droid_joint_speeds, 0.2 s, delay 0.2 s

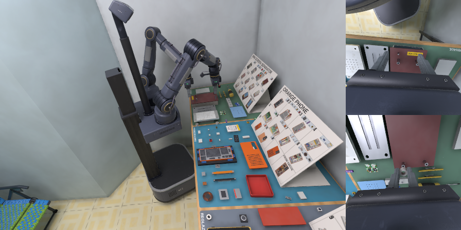R joints -9 40 10 94 -31 57 61, 487 -102 112, 0 0 -100, 42 91 0, 19. L joints -44 32 -2 117 -19 46 32, 314 -7 122, 0 0 -100, 42 91 0, 72. Torso joints 497. Base. Camera -136 -1088 766, 21 79 -57, 91 -37 -19

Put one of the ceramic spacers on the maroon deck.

[0.02, 0.09, -0.05, 0.06, -0.05, -0.16, 0.03, 1.00, 0.00, 0.00, 0.00, 0.00, 0.00, 0.00, 0.00, 0.35, 0.000, 0.000, 0.000, 0.00]
